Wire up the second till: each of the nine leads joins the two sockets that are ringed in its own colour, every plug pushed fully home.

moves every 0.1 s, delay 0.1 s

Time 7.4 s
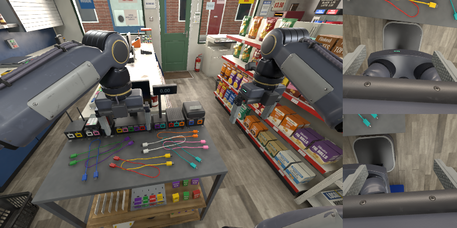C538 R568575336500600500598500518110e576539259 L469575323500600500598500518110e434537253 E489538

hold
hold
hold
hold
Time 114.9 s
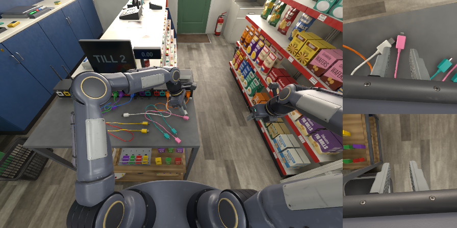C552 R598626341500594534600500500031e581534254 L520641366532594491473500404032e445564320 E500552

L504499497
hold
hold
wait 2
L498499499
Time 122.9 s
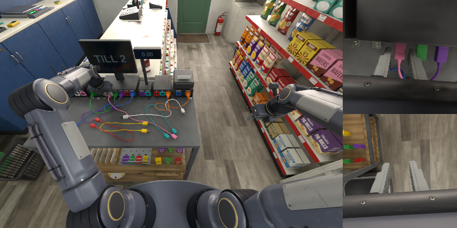C552 R598626341500594534600500500031e581534254 L405646403500594535600500500026e417563310 E500552

L528478476500519500500
L541487471500529500500e493483477
L549497470500535500503e491490481
L553502470500538500500
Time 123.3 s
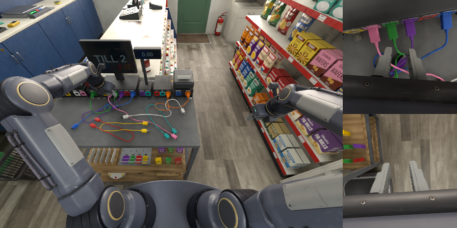C552 R598626342500594534600500500031e581534254 L418638393511594533594500467026e415555301 E500552

L554501469500539500500
L553501469499538500500
L554501469499538500500
L554502469500539500500
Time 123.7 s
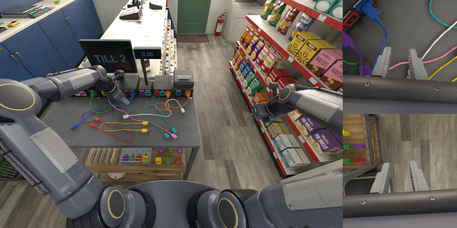C552 R598626342500594534600500500031e581534254 L441639380526594521562500421029e413552296 E500552

L553502468500539500500
L553502468499539500500
L552501469499538500500
L552501470500538499500
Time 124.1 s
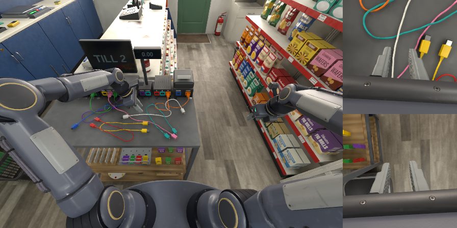C552 R598626342500594534600500500031e581534254 L464640367533594503509500400029e415553298 E500552

L554501468500539499503
L552501469500538500500
L552501469500538500500
L551501470500537500500
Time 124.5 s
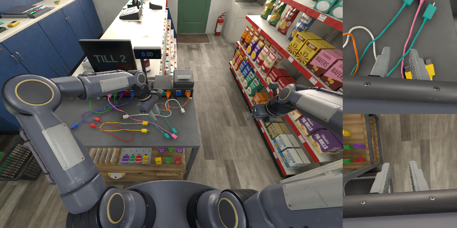C552 R598626342500594534600500500031e581534254 L486640353530594484453500412032e421556305 E500552

L546501472500533500500
L538501477500527500500
L525501484500519500500
L512500492500510499500
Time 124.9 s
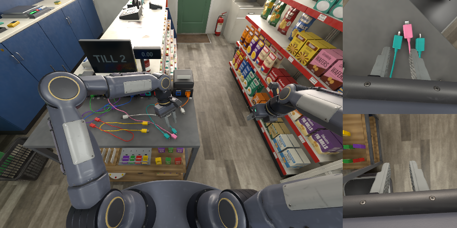C552 R598626342500594534600500500031e581534254 L504641343519594473419500441032e432560314 E500552

L503499497
L499499499500500500500
hold
hold
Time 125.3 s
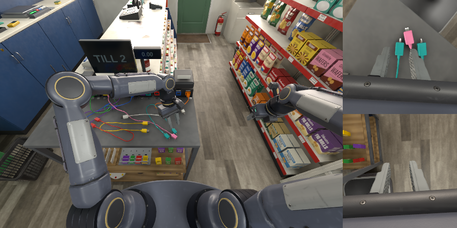C552 R598626342500594534600500500031e581534254 L506641342518594472416500446032e434561316 E500552

L499508500500500500493
L498516500
L498522500
L498524500
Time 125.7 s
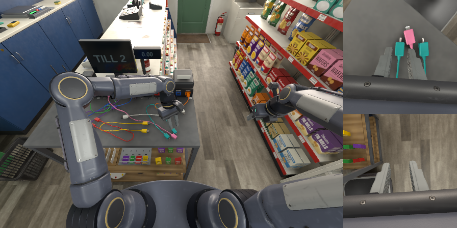C552 R598626342500594534600500500031e581534254 L506646342518594471416500446025e435562317 E500552

L499522500
L499517499
L499509499
hold
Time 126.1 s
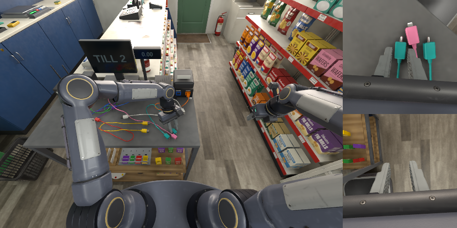C552 R598626342500594534600500500031e581534254 L506654342518594471416500446025e435566320 E500552

hold
L499499499500500499475
hold
hold
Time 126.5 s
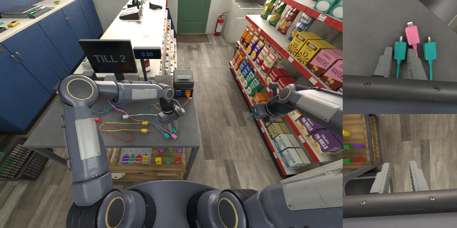C552 R598626342500594534600500500031e581534254 L506655342518594471416500446025e435567320 E500552

hold
hold
hold
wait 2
L500489499
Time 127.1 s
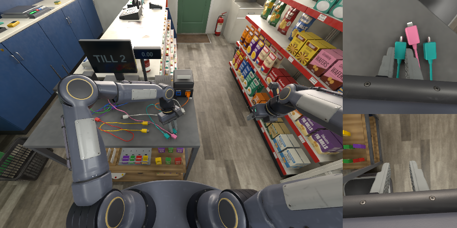C552 R598626342500594534600500500031e581534254 L506655342519594471416500446017e435567320 E500552

L500477500500499500500
L499464503500494500500
L497458507500488500500
L494469513500478500500
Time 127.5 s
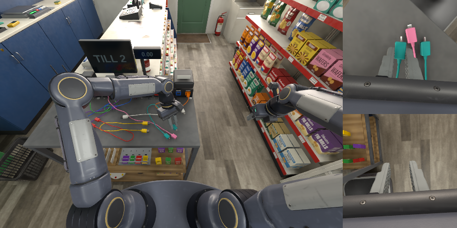C552 R598626341500594534600500500031e581534254 L506646343520594472418500443017e434563317 E500552

L492485519500468500500
L491495523499463500500
L491498523500462500500
L491500523501463500500
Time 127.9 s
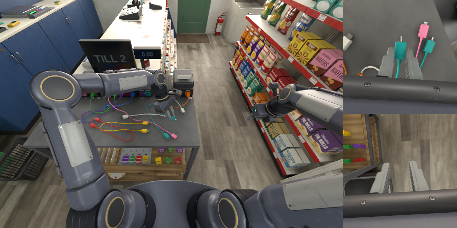C552 R598626342500594534600500500031e581534254 L502637352531594484455500411017e431557311 E500552

L491500523501462500500
L491499523500463500500
L492499522500463500500
L492499522500462500500
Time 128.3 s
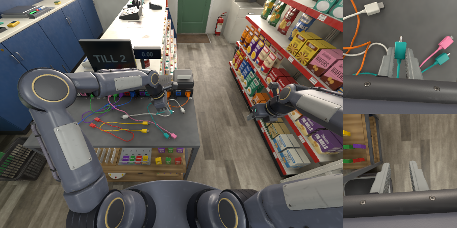C552 R598626342500594534600500500031e581534254 L499637362534594503509500400017e431552307 E500552

L491499523500462500500
L490499523500462500500
L490499523501463500500
L491499523501463500500
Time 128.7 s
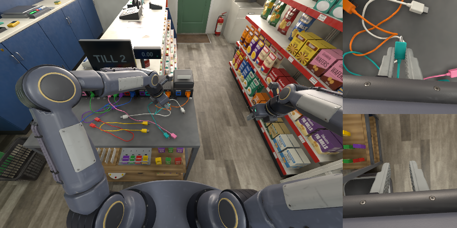C552 R598626342500594534600500500031e581534254 L495638372528594520560500420017e437548304 E500552

L491499523500462500500
L491500521500463500500
L490501522500464500500
L490508525500465500500
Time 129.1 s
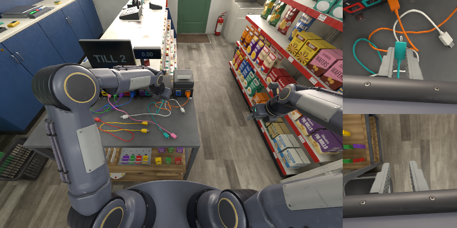C552 R598626342500594534600500500031e581534254 L491638383513594532593500464017e448546303 E500552

L490517526500470500500e526515518
L492521521501481500500e517517519
L495519513501493500500
L497511506
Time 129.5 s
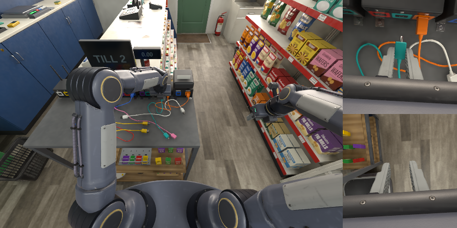C552 R598626342500594534600500500031e581534254 L488645392500594534600500499017e458551309 E500552

L498503501500500500500
L499500499
hold
L500499500
L500500505
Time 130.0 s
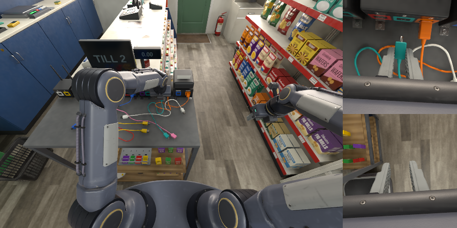C552 R598626341500594534600500500031e581534254 L488647394500594534600500500017e459554311 E500552

L500501512
L500501515
L500500514
L499499513501500500500
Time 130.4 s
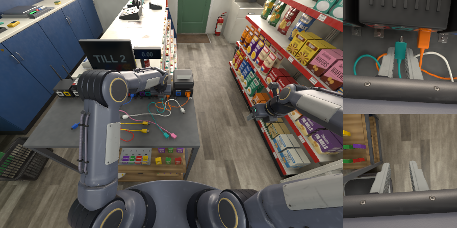C552 R598626342500594534600500500031e581534254 L488648398500594534600500499017e460557314 E500552

L499499514
L500499515503500500500
L500500518505500500500
L499500517
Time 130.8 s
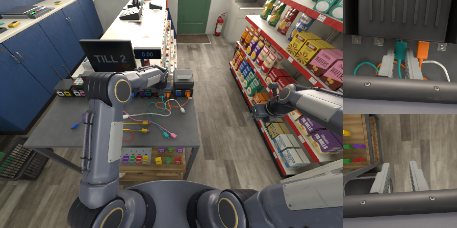C552 R598626342500594534600500500031e581534255 L488647403500594534600501500017e461560318 E500552

hold
hold
hold
L499499507503500499500
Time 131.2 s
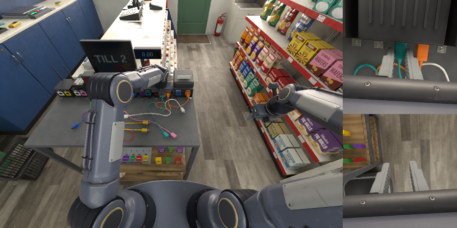C552 R598626342500594534600500500031e581534256 L488648404499594534600501499017e461561319 E500552

L499499500501500499510
L499499499501500499509
hold
hold
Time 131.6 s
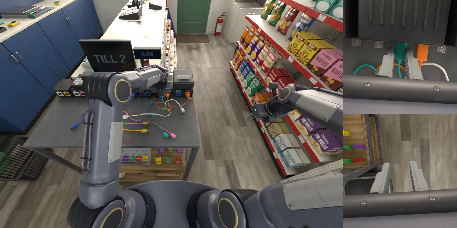C552 R598626342500594534600500500031e581534254 L488647402500594534600500499017e460560317 E500552

hold
hold
L500497498
L500488495
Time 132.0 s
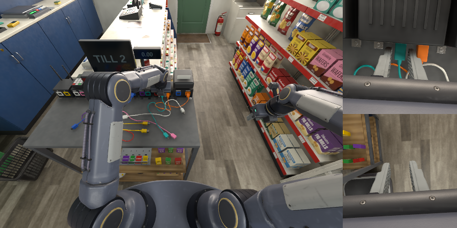C552 R598626341500594534600500500031e581534254 L488647403500594534600500499026e460560317 E500552

L500479491500502500500
L505476487500512500500
L511480485500524500500
L515489485500533500500
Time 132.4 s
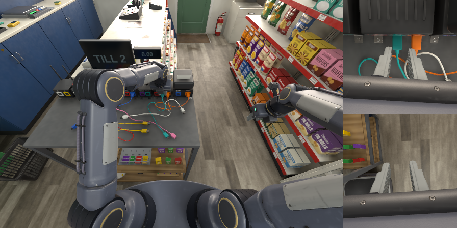C552 R598626341500594534600500500031e581534254 L489641400503594534600500492026e458555313 E500552

L517498487500538500503
L518502487499540500500
L517502487499540500500
L517501488500540500500
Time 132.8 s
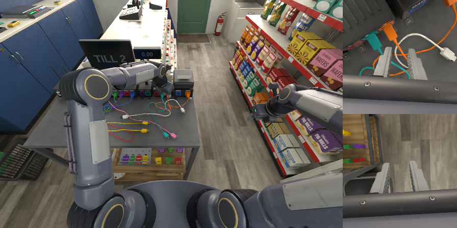C552 R598626342500594534600500500031e581534254 L497639393521594526577500437026e449556314 E500552

L518501488500540499500
L518501487500540499500
L517501487500540500500
L517501487500540500500
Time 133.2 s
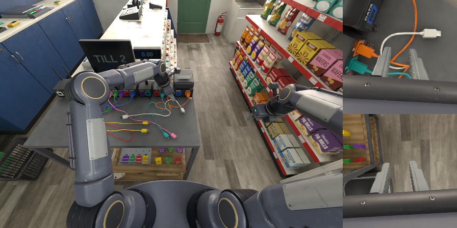C552 R598626341500594534600500500031e581534254 L505639388533594509528500404029e443563319 E500552

L517502487500540500503
L518502487501541499500
L517501487501540499500
L516501487500538500500
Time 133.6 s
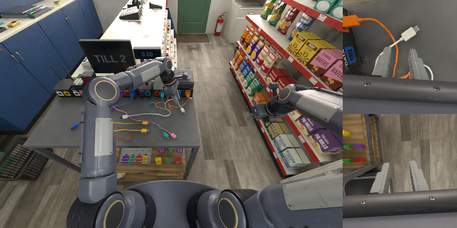C552 R598626341500594534600500500031e581534254 L513640383533594490469500405029e447572326 E500552

L516501487500537500500
L513501490500530500500
L508501493500520500500
L504500496500511500500
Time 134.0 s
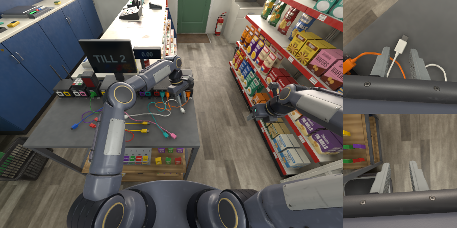C552 R598626341500594534600500500031e581534254 L518641379525594476431500428032e458580329 E500552

L500499498
hold
hold
L499507499503498502500
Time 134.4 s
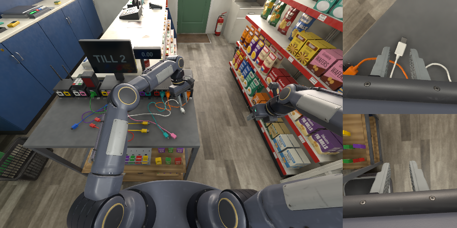C552 R598626341500594534600500500031e581534254 L520641378522594474424500435032e461582330 E500552

L498516498506497505500
L498522497507497506500
L498522498506498504500
L499521499503499503500
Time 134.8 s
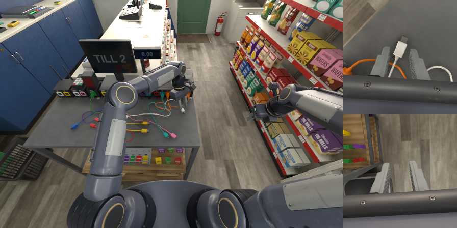C552 R598626341500594534600500500031e581534254 L519648378517597482427500432032e459579329 E500552

L499516499501499501500
L499509499
hold
hold
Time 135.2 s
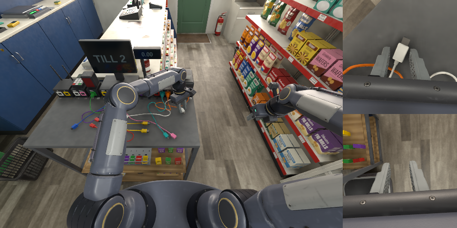C552 R598626341500594534600500500031e581534254 L519654378516597484427500431032e459580329 E500552

L499499499501500500468
hold
L499499499500500500500
hold
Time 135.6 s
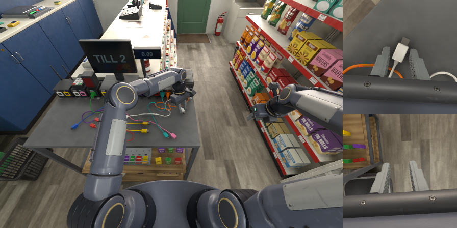C552 R598626341500594534600500500031e581534254 L519654378515598484427501431032e459580329 E500552

hold
hold
hold
hold
L499489493
